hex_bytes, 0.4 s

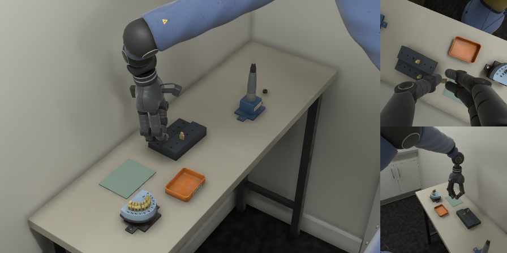R -82 995 1250, 16 98 6, -25 10 -96, 6, tips 0 -15 177, 15 12 177, -15 14 178. Base. Camera 1126, 0 62 79, 100 0 0

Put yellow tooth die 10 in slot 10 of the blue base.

8219F57D78EC7851E5FFF800800800800800800800800800800800800
